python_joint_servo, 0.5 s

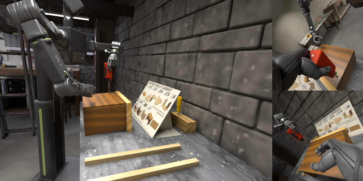R joints -52 108 -12 105 21 62 111, 282 -279 249, -47 85 -22, 88 45 -13, 30, tips 12 18 104, 18 61 105, 3 61 106, -10 62 102, -23 63 92. L joints 90 40 -91 126 95 -50 -5, 351 -10 344, -4 -4 -100, 1 100 -4, 30, tips 36 -19 102, 16 -66 104, 4 -57 103, -9 -36 47, -18 -35 42. Torso joints 841. Base. Camera 605 -1073 406, -6 98 -19, 100 7 5
right.servo_j([-0.903, 1.891, -0.202, 1.837, 0.370, 1.082, 1.936])
right.gripper.move(0.030)
right.move_thumb(0.012, 0.018, 0.104)
right.move_index(0.018, 0.061, 0.105)
right.move_middle(0.003, 0.061, 0.106)
right.move_ring(-0.010, 0.062, 0.102)
right.move_little(-0.023, 0.063, 0.092)
left.servo_j([1.577, 0.691, -1.596, 2.203, 1.657, -0.872, -0.091])
left.gripper.move(0.030)
left.move_thumb(0.036, -0.019, 0.102)
left.move_index(0.016, -0.066, 0.104)
left.move_middle(0.004, -0.057, 0.103)
left.move_ring(-0.009, -0.036, 0.047)
left.move_little(-0.018, -0.035, 0.042)
torso.move(0.841)
base.move(0.000, 0.000, 0.000)

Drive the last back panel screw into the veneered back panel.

right.servo_j([-0.905, 1.893, -0.199, 1.835, 0.371, 1.083, 1.940])
right.move_index(0.017, 0.061, 0.106)
left.servo_j([1.556, 0.687, -1.610, 2.193, 1.650, -0.867, -0.127])
left.gripper.move(0.015)
left.move_thumb(0.019, -0.049, 0.093)
left.move_index(0.018, -0.050, 0.101)
left.move_middle(0.005, -0.048, 0.100)
left.move_little(-0.018, -0.035, 0.043)
torso.move(0.840)
